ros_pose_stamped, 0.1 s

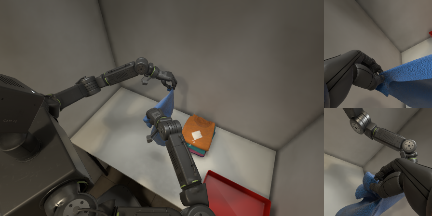R 453 8 403, 8 37 -93, 19 91 38, 2, tips 18 35 103, 19 50 106, 3 47 105, -11 43 102, -23 44 92. L 669 103 403, 26 -26 -93, -66 66 -37, 0, tips 15 -37 102, 18 -50 106, 3 -47 105, -10 -43 102, -23 -45 92. Base. Camera 206 -384 1069, 39 49 -78, 77 -64 -1
right_pose: {position: {x: 0.4534, y: 0.0075, z: 0.4034}, orientation: {x: 0.101, y: 0.976, z: 0.190, w: 0.024}}
right_gripper: {position: 0.0015}
right_thumb: {thumb_x: 0.0182, thumb_y: 0.0347, thumb_z: 0.1028}
right_index: {index_x: 0.0187, index_y: 0.0500, index_z: 0.1057}
right_middle: {middle_x: 0.0034, middle_y: 0.0475, middle_z: 0.1048}
right_ring: {ring_x: -0.0108, ring_y: 0.0427, ring_z: 0.1019}
right_little: {little_x: -0.0232, little_y: 0.0441, little_z: 0.0919}
left_pose: {position: {x: 0.6689, y: 0.1034, z: 0.4032}, orientation: {x: -0.376, y: 0.907, z: -0.175, w: 0.072}}
left_gripper: {position: 0.0000}
left_thumb: {thumb_x: 0.0151, thumb_y: -0.0367, thumb_z: 0.1020}
left_index: {index_x: 0.0185, index_y: -0.0497, index_z: 0.1056}
left_middle: {middle_x: 0.0033, middle_y: -0.0469, middle_z: 0.1046}
left_ring: {ring_x: -0.0101, ring_y: -0.0426, ring_z: 0.1018}
left_little: {little_x: -0.0232, little_y: -0.0446, little_z: 0.0920}
base: {forward: 0.0000, left: 0.0000, turn_left: 0.000}

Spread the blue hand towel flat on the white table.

right_pose: {position: {x: 0.4409, y: 0.0062, z: 0.4038}, orientation: {x: 0.078, y: 0.979, z: 0.190, w: 0.018}}
right_gripper: {position: 0.0004}
right_thumb: {thumb_x: 0.0151, thumb_y: 0.0509, thumb_z: 0.0957}
right_index: {index_x: 0.0173, index_y: 0.0370, index_z: 0.1006}
right_middle: {middle_x: 0.0038, middle_y: 0.0421, middle_z: 0.1021}
right_ring: {ring_x: -0.0107, ring_y: 0.0425, ring_z: 0.1018}
left_pose: {position: {x: 0.6674, y: 0.0971, z: 0.4031}, orientation: {x: -0.360, y: 0.913, z: -0.179, w: 0.071}}
left_gripper: {position: 0.0006}
left_thumb: {thumb_x: 0.0148, thumb_y: -0.0516, thumb_z: 0.0950}
left_index: {index_x: 0.0170, index_y: -0.0372, index_z: 0.1008}
left_middle: {middle_x: 0.0041, middle_y: -0.0433, middle_z: 0.1029}
left_little: {little_x: -0.0231, little_y: -0.0446, little_z: 0.0920}
base: {forward: 0.0000, left: -0.0001, turn_left: 0.000}
